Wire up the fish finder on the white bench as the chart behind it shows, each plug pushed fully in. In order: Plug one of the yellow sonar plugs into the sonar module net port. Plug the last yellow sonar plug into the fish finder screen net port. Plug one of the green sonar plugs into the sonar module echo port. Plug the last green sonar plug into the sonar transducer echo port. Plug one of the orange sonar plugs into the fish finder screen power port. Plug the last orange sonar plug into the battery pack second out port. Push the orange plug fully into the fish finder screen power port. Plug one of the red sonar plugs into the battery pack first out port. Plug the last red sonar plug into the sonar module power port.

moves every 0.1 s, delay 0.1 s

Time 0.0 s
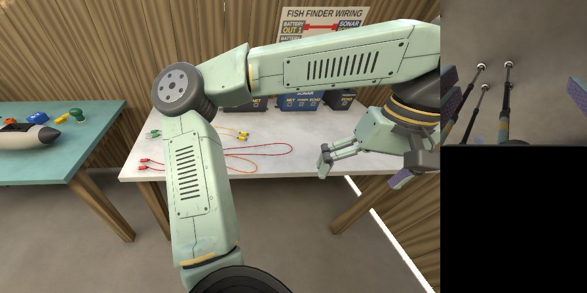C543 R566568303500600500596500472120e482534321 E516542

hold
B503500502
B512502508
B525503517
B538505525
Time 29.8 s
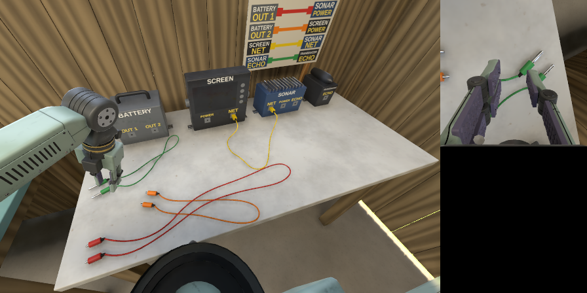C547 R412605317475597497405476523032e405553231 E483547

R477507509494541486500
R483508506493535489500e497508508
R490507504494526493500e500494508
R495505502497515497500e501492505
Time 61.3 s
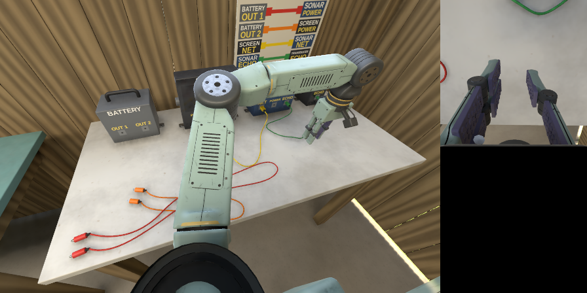C547 R581601361498600508595500530032e496547331 E483547

hold
hold
hold
hold
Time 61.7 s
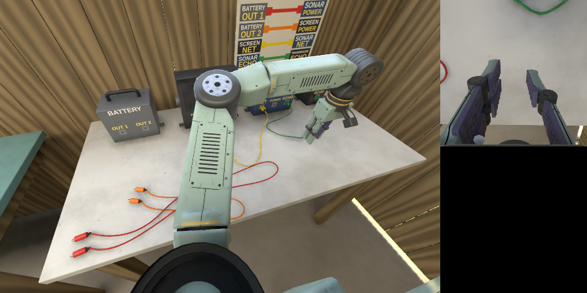C547 R581601361497600508595500530032e496547331 E483547

hold
R494500498500499500500
R487499496500497500500
R475498492500494500500
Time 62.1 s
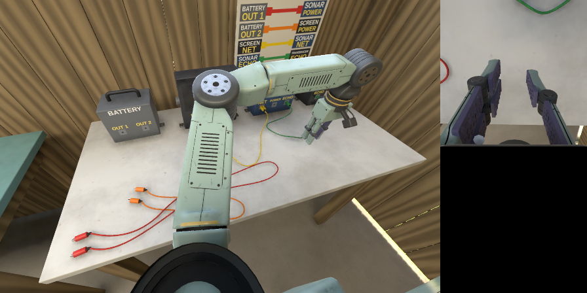C547 R578601360497600508595500532032e493547331 E483547

R464498488500492500500
R453497484500490500500
R447496482500489501500
R444497481500488501500
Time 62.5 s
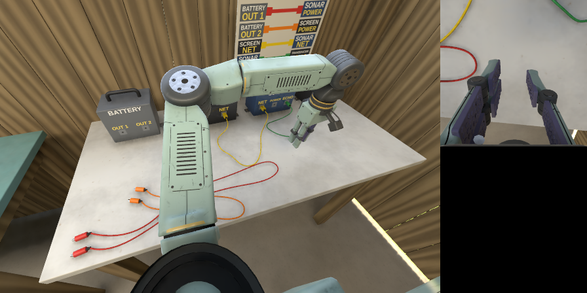C547 R564600355497600509591499542032e480545330 E483547

R442497480500487501500
R442498481500487501500
R441498481500487501500
R442499480500487501500e449511477
